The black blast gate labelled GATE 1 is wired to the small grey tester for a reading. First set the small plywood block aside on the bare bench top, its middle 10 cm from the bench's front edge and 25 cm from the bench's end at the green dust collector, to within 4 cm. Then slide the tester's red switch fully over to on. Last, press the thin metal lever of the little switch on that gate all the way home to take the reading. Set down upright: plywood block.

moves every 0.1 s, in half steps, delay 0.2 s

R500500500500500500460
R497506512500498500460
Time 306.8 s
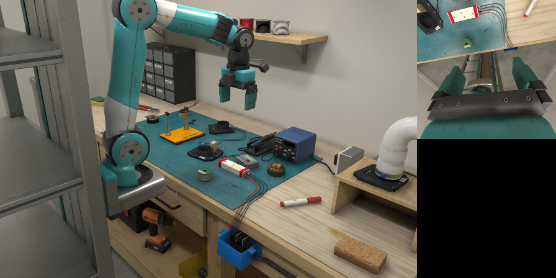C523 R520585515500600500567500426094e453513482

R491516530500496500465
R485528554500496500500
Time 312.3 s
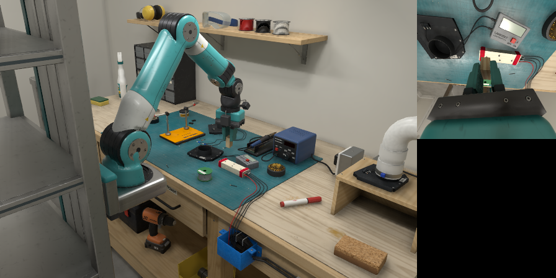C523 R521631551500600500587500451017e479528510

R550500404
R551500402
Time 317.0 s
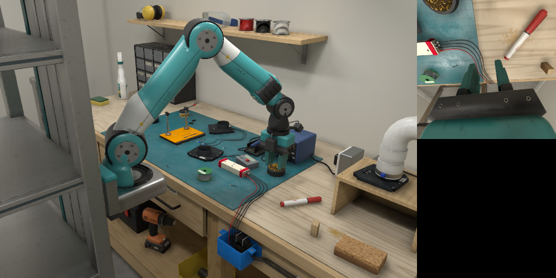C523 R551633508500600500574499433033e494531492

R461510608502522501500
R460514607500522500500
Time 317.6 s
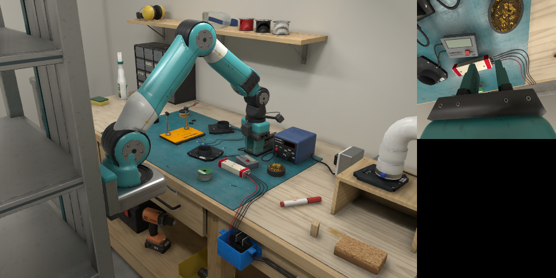C523 R537636544500600499554499416033e489535512

R495508516
R497504508500502500500
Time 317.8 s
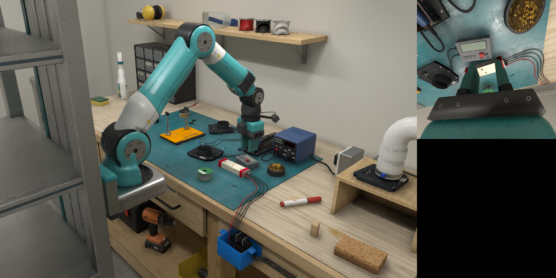C523 R535638549500600499550500414033e489536513

hold
hold
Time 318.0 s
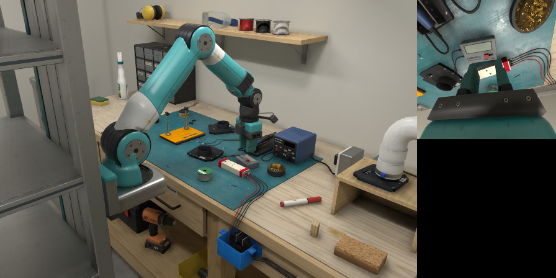C523 R535639551500600500548500412033e489537515

hold
R500512500500500500467
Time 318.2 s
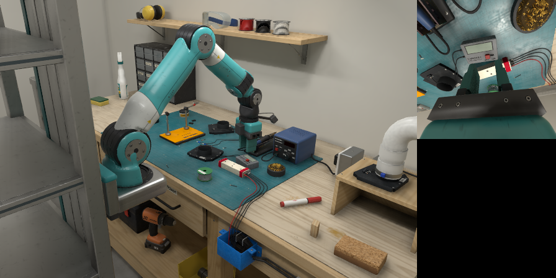C523 R534639551500600500548500412033e489537515

R499526502
R497536501
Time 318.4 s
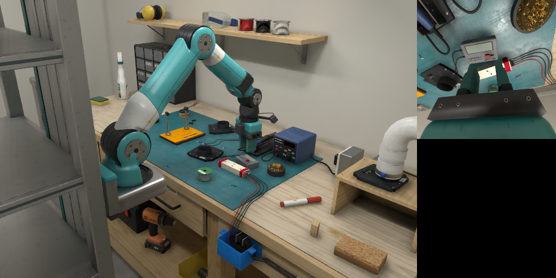C523 R534640551500600500548500412027e489537515

R497534501500502500500
R500530500
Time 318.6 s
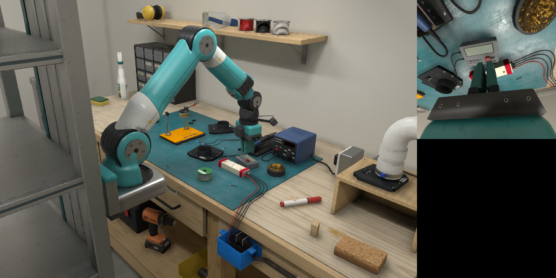C523 R534644551500600500548500412000e491539516

R500526500
R500520500
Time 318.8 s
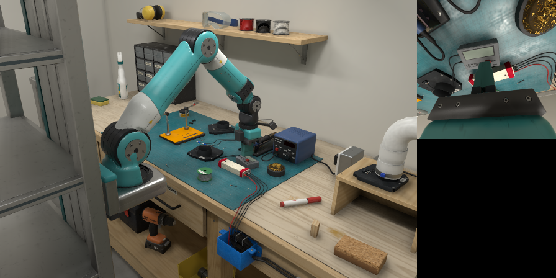C523 R534646551500600500547500412000e491540517

R500514500
R502506497
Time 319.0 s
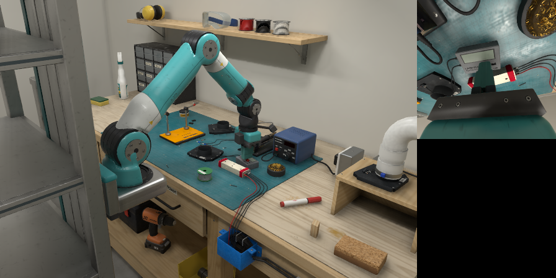C523 R534649551500600500547500412000e492542518

R504504493
R506504490
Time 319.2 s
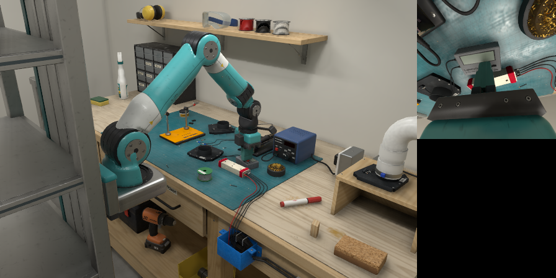C523 R534650551500600500547500412000e493542518

R507504488
R506504490
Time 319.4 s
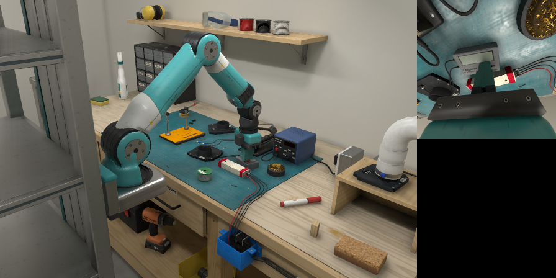C523 R535650550500600500547500412000e493542517

R505504492
hold
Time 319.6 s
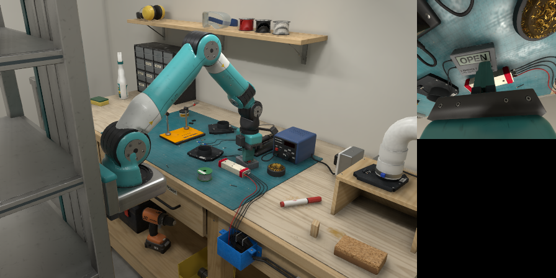C523 R535650549500600500547500412000e493542517

hold
hold
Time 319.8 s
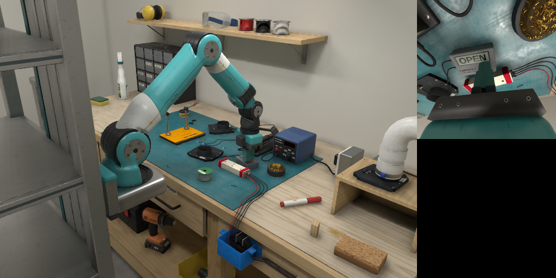C523 R536650549500600500548500412000e494542517

R498484499
R493466507
R472462534500498500500
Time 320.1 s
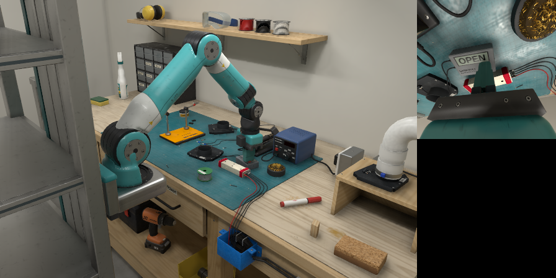C523 R536650549500600500547500412000e493542516

R450470561500496500500
R435482578500490500500
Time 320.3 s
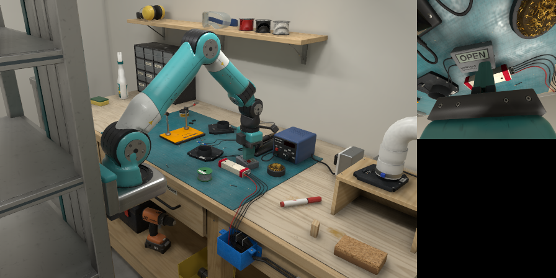C523 R534645550500600500547500412000e490539517

R436494580500486500500
R434500584500482500500
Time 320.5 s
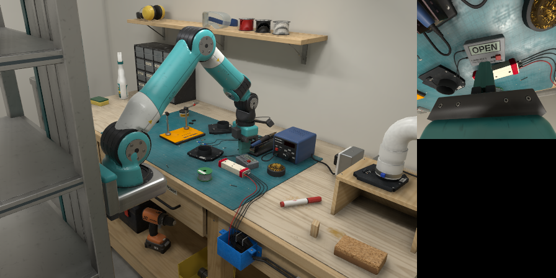C523 R528642558500600500549500413000e486539520

R432502587500478500500
R433504581500478500500
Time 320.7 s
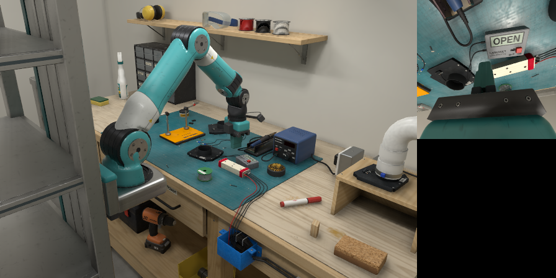C523 R521642566500600500554500416000e482539525

R433506581500476500500
R441508572502476501500
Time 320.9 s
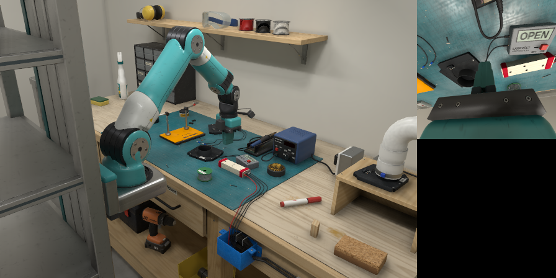C523 R514643575500600500561500421000e478541530

R451514559502476501500
R468512539500478500500
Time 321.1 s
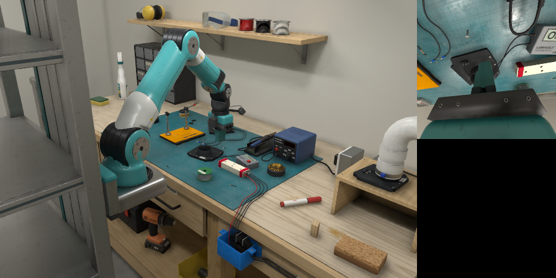C523 R507643584500600499568499427000e475543534

R484510523500480500500
R493504512502482501500
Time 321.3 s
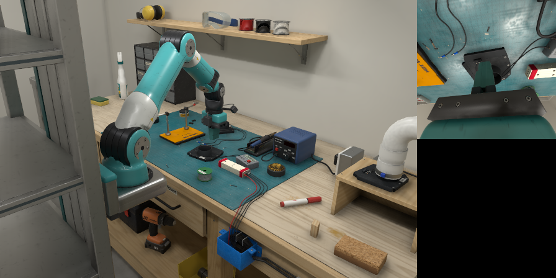C523 R502645589500600500574500433000e473545537

R495502504502486501500
R499500502500492500500
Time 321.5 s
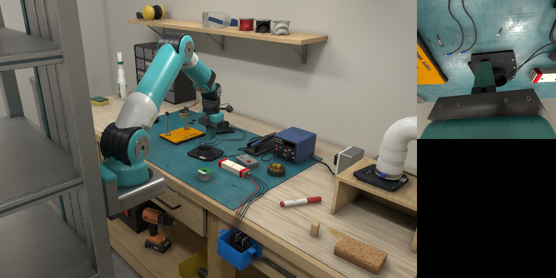C523 R501645591500600500578500437000e473546538

hold
hold
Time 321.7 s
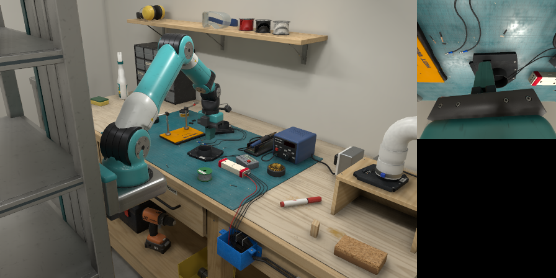C523 R501646592500600500581500442000e473546538

hold
R500516500
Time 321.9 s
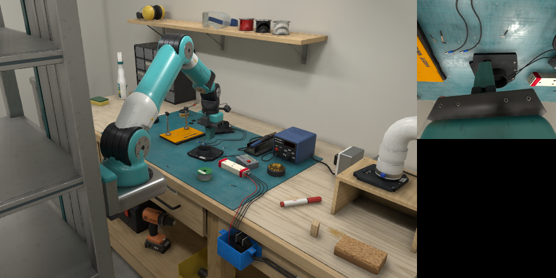C523 R501646592500600500582500442000e473546538

R500530500
R500534500500498500500
